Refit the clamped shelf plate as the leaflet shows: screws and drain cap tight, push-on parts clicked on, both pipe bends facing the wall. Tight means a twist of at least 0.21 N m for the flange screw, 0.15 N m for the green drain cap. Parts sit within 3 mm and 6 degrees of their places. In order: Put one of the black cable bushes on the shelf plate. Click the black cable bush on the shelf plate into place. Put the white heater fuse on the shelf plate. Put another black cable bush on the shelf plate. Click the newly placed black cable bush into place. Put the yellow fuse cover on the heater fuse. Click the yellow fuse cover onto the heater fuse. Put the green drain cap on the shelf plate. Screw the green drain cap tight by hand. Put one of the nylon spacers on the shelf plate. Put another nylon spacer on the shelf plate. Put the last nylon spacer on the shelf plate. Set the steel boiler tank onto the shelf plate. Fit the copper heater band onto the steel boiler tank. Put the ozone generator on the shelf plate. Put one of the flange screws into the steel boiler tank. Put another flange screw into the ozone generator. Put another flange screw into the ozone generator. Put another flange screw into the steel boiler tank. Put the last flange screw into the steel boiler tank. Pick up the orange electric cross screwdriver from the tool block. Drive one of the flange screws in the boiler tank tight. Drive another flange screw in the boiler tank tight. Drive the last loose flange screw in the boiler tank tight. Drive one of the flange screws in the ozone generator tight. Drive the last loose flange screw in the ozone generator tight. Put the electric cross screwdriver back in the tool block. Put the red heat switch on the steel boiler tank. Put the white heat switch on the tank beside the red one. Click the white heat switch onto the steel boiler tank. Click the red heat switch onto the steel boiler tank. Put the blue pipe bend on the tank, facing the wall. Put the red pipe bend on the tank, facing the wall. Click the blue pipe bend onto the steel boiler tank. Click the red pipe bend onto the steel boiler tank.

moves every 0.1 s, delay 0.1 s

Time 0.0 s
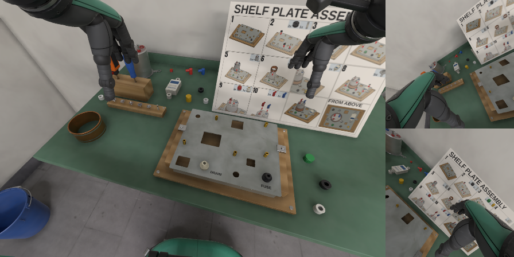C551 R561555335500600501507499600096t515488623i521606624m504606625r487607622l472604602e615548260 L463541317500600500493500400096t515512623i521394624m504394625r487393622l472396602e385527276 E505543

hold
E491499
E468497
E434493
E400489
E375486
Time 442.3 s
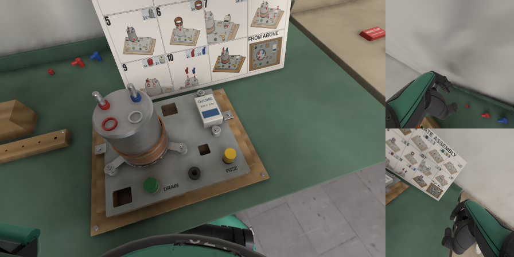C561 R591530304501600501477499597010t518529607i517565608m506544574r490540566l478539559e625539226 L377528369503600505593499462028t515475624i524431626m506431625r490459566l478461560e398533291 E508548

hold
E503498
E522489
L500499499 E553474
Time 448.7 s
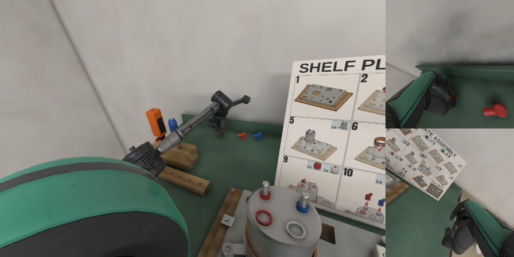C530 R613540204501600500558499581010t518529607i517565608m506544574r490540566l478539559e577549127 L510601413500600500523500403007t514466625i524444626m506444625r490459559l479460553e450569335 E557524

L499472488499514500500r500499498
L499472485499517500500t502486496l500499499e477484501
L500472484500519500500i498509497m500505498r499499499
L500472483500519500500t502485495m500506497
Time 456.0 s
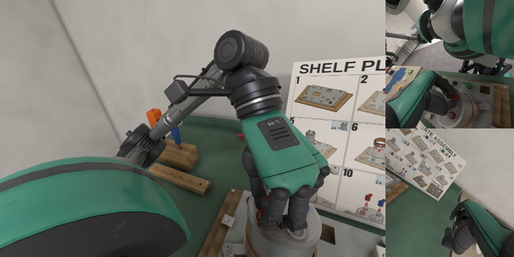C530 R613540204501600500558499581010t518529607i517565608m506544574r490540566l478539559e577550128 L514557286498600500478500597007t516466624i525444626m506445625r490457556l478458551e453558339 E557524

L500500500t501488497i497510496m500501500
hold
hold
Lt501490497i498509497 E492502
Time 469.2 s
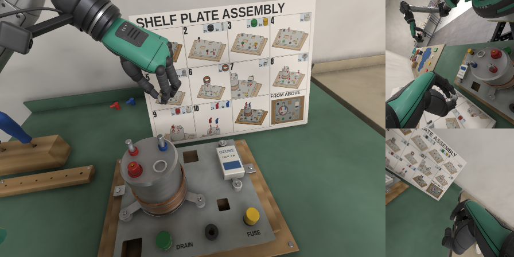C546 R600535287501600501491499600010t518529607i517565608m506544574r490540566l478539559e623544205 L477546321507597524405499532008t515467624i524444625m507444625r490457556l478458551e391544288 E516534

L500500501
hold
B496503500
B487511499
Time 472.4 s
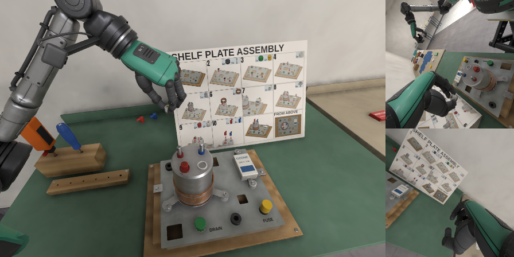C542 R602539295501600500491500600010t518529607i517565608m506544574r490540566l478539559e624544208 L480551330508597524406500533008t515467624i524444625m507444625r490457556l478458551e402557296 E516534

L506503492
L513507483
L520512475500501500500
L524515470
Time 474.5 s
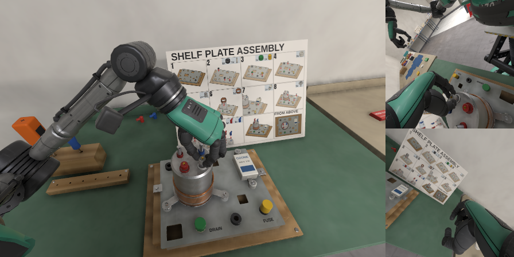C542 R602538294501600501491500600010t518529607i517565608m506544574r490540566l478539559e624543208 L500569305503600509407499536008t515467624i524444625m507444625r490457556l478458551e409566296 E516534

L500503499
L500502499
L500501501
L501501502
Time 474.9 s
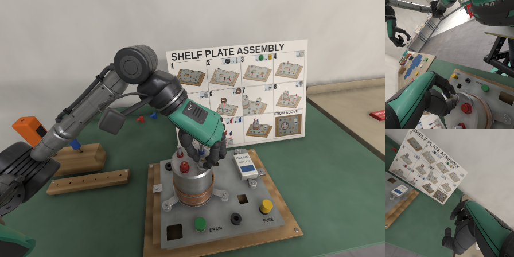C542 R602538294501600501491499600010t518529607i517565608m506544574r490540566l478539559e624543208 L500570305503600508407500536008t515467624i524444625m507444625r489457556l478458551e409566296 E516534

L501500502
L501500502
hold
L501500503501500500500
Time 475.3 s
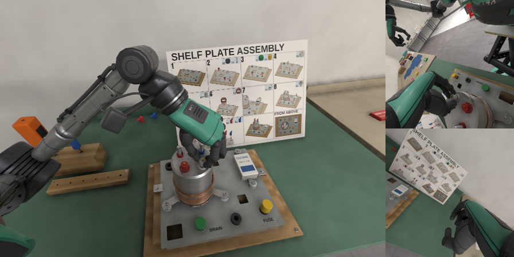C542 R602538294501600501491499600010t518529607i517565608m506544574r490540566l478539559e624543208 L500570306503600508407500536008t516467624i524444626m507445625r490457556l478458551e410567297 E516534

L501500502504500499500
L500500500507500497500
L499500498508500497500m499502499
L499501498508500497500
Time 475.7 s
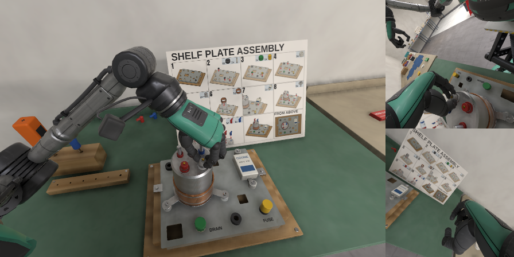C542 R602538294501600501491499600010t518529607i517565608m506544574r490540566l478539559e624543208 L500570306505599514407499536007t516467624i524443626m506445625r490457556l478458551e408567296 E516534

L499501498507500497500
L500501499505500498500
L500501499
hold
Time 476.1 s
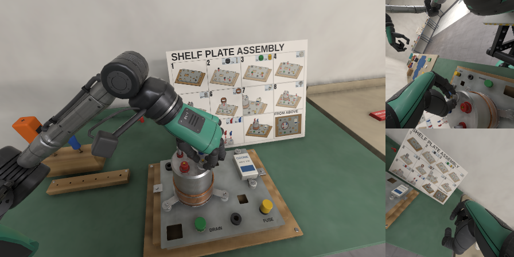C542 R602538294501600501491499600010t518529607i517565608m506544574r490540566l478539559e624543208 L500571305508597523407499536007t515467624i524443626m506445625r490457556l478458551e405567294 E516534

hold
Lt501491498i499507498m500502499
Lt500497499i500502499m500501499
Lt500501500i500499500m500499500
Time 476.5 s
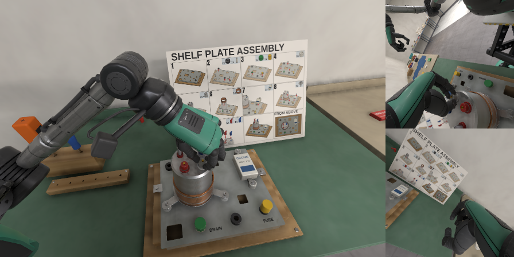C542 R602538294501600501491499600010t518529607i517565608m506544574r490540566l478539559e624543208 L500571305508597523407499536008t515467624i525444626m506445625r489457556l478458551e405567293 E516534

Lt500501500i499498500m500498500
Lt500501500i499498500m500498500
Lt500502500i500497500m500497500
Lt500505500i500493500m500493501r500501501l500501501
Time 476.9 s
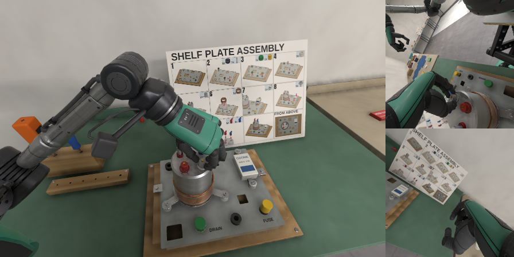C542 R602538294501600501491499600010t518529607i517565608m506544574r490540566l478539559e624543208 L500571305508597523407499536012t515469624i524441626m506443624r490457556l478458551e405567293 E516534

Lt500506500i500493500m500492501r501503503l500500503
L500499500t500503500r500502506l500501504
Lt500499500m501497500
L500498500r500500503l501503504
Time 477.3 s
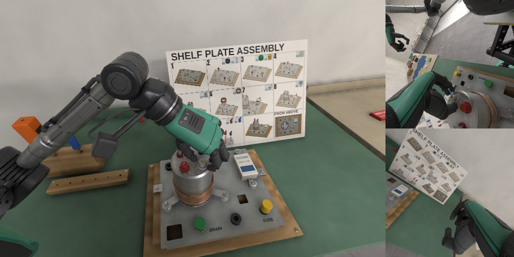C542 R602538294501600501491499600010t518529607i517565608m506544574r490540566l478539559e624543208 L500571305508597523407499536024t515474624i524434626m506435625r490460561l478459555e405567293 E516534

L500492500t500499500r500500502l501502503
L500485500r500500502l501501503
L499480501r500500502
L499479502r500500502
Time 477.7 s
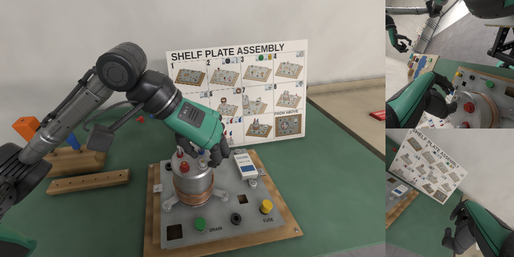C542 R602538294501600501491499600010t518529607i517565608m506544574r490540566l478539559e624543208 L500567305508597523407499536023t515473624i524434626m507434625r490460564l479461558e406566295 E516534

L500483502r500500502l500500501
L500488501
L500494501
hold
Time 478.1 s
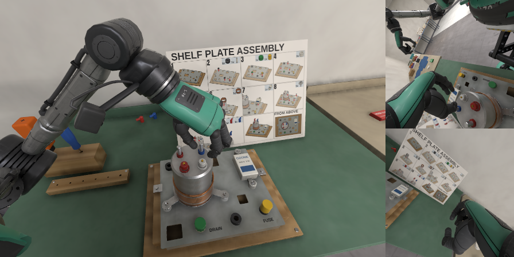C542 R602538294501600501491499600010t518529607i517565608m506544574r490540566l478539559e624543208 L500560306508597523407499536023t515473624i524434626m507434625r490460566l478461560e409563298 E516534

hold
Li500499500
Lt515495500i501487501m500494502r500500501
Lt539476492i502464498m500471505r500499517l500500504
Lt549457477i503439483m499440496r497473548l497492530
Lt534445462i501444476m498429479r493421545l487457544
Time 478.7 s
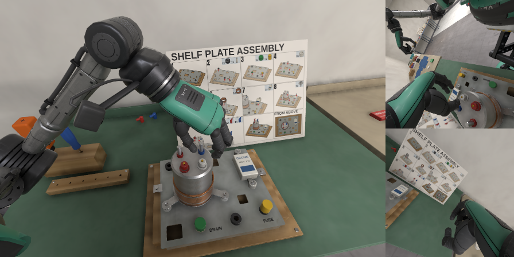C542 R602538294501600501491500600010t518529607i517565608m506544574r490540566l478539559e624543208 L500560306508597523407499536030t533466624i525418627m507424629r490461571l478461561e409563298 E516534

Lt502444456i500464477m498451478r493403514l480423522
Lt493466471i500483485r496426483l482431497
Lt489485489i500496496m499491492r500477488l493467488
Lt495499501i496511510m499503502r500497497l498492493
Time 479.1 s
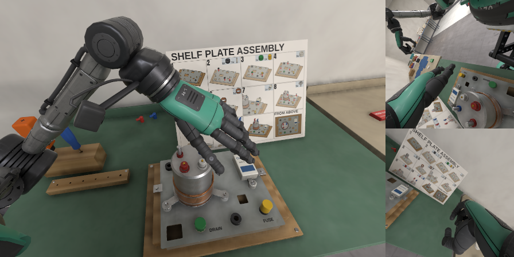C542 R602538294501600501491499600010t518529607i517565608m506544574r490540566l478539559e624543208 L500560306508597523407499536029t564401576i526360601m505354609r483366607l460392597e409563298 E516534

Lt496512509i491540526m499540518r501524514l500505503
Lt489527513i491570526m500588505r504567511l507538512
Lt479540509i496578511m502591467r506591476l517570493
Lt468544496i499549501m503557450r506568451l518564466
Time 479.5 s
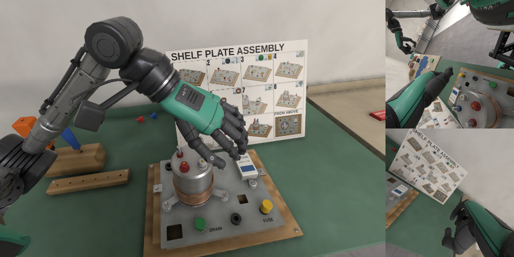C542 R602538294501600501491499600010t518529607i517565608m506544574r490540566l478539559e624543208 L500560306508597523407499536000t554410585i518398625m503399625r484393619l460397599e409563298 E516534

Lt476529494m502518464r503527454l505535461
Lt485517494i500505499
Lt495505498i500503499r500500493l503500491
Lt499502499i500503499m500500499l501500495
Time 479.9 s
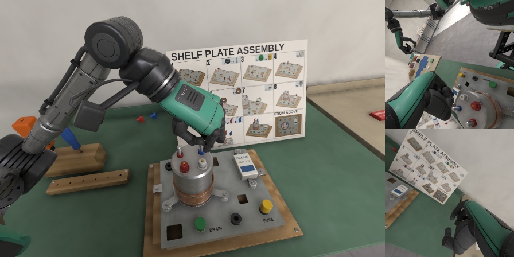C542 R602538294501600501491499600010t518529607i517565608m506544574r490540566l478539559e624543208 L500560306508597523407499536000t524452582i517446626m506457575r490460569l477461565e409563298 E516534

L500499500498497500500t498502499i500504499
L500498501496495501500i500502500
L500498501494492502500
L501498501492491503500
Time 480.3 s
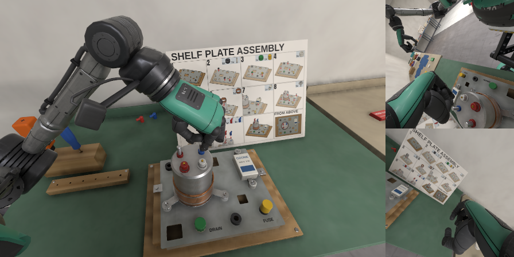C542 R602538294501600501491499600010t518529607i517565608m506544574r490540566l478539559e624543208 L499560306507598520405500532000t521455580i517452625m506457574r490460566l478461560e409562298 E516534

L501498501490489502500
L500498501490489502500
L500499501491490502500
L500500501493492501500
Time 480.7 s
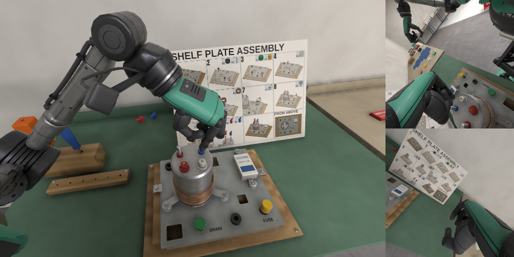C542 R602538294501600501491499600010t518529607i517565608m506544574r490540566l478539559e624543208 L499559306501600508402500518000t521456580i517453624m506457574r490460566l478461560e411561300 E516534

L500504500496495500500
L500507500498498500500
hold
hold
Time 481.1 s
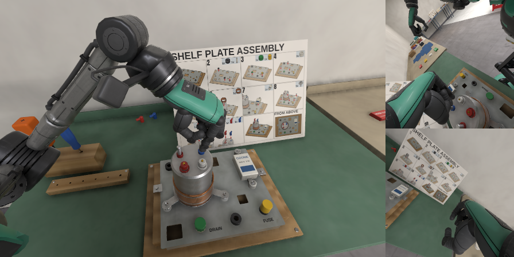C542 R602538294501600501491499600010t518529607i517565608m506544574r490540566l478539559e624543208 L500561306500600501401500510000t521456580i517453624m506457574r490460566l478461560e410562299 E516534

L500500500
hold
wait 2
L499507500
L499514500
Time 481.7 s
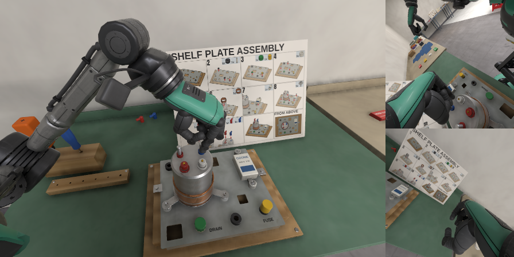C542 R602538294501600501491499600010t518529607i517565608m506544574r490540566l478539559e624543208 L500562306500600501401500510000t521456580i517453624m506457574r490460566l478461560e410562299 E516534

L499514499
L499510500500499501500
L500508500
L500508500500500500500
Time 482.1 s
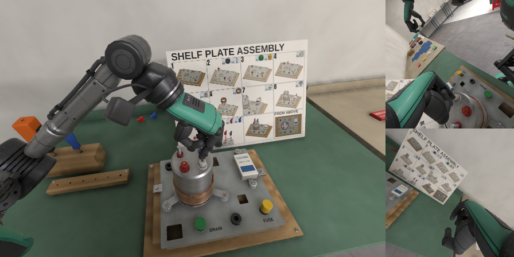C542 R602538294501600501491499600010t518529607i517565608m506544574r490540566l478539559e624543208 L499567306499600500400499509000t521456580i517453624m506457574r490460566l478461560e408564297 E516534

L500508499
L499508500
L499511500
L499514500i500497501
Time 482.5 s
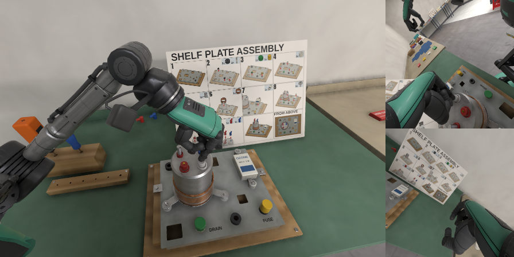C542 R602538295501600501491499600010t518529607i517565608m506544574r490540566l478539559e624543209 L499569306500600501400500510000t521456580i518456623m506457574r490460566l478461560e407565296 E516534

L498516500
L497518500i499497501
L497518500i499493503
Li498491503
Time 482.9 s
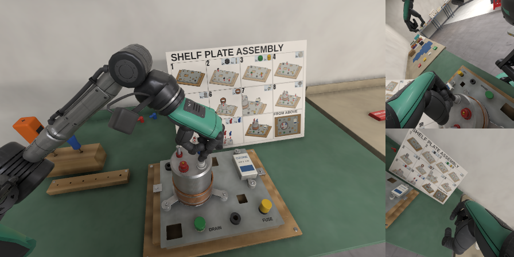C542 R602539295501600501491499600010t518529607i517565608m506544574r490540566l478539559e624544209 L500569307501600502400501509000t521457580i518458622m506457574r490460566l478461560e407566296 E516534

hold
Li498489504
L495515500i498488504
L495499500i498487504
L493482499
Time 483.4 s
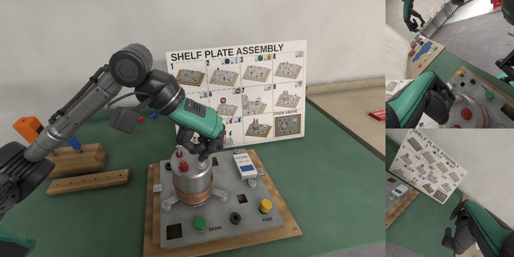C542 R602539295501600501491499600010t518529607i517565608m506544574r490540566l478539559e624543209 L500569307501600501400500509000t521456580i518457623m506457574r490460566l478461560e407565296 E516534

L484474498499500501500i498490503
L475476495i500499500
L477489495499501501500i500503499
L485500497i501504499
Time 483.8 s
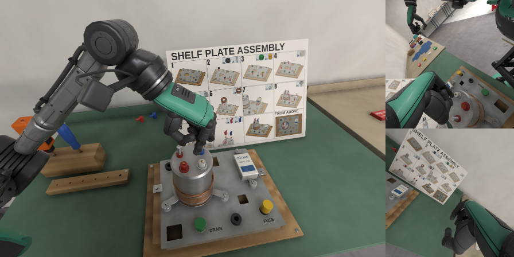C542 R602538294501600501491500600010t518529607i517565608m506544574r490540566l478539559e624543208 L493561305499600500400499510000t521456580i516448626m506457574r490460566l478461560e405561296 E516534

L494504500
hold
hold
hold
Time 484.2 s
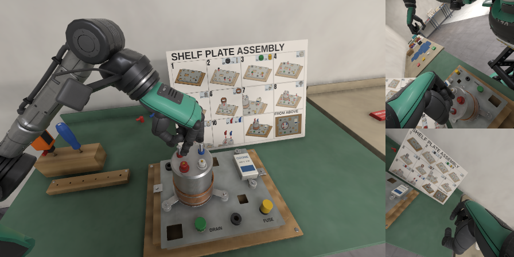C542 R602538294501600501491499600010t518529607i517565608m506544574r490540566l478539559e624543208 L490561304498600499401498511000t521456580i517452625m506457574r490460566l478461560e402561294 E516534

hold
hold
hold
L499507500501499499500
L498514500
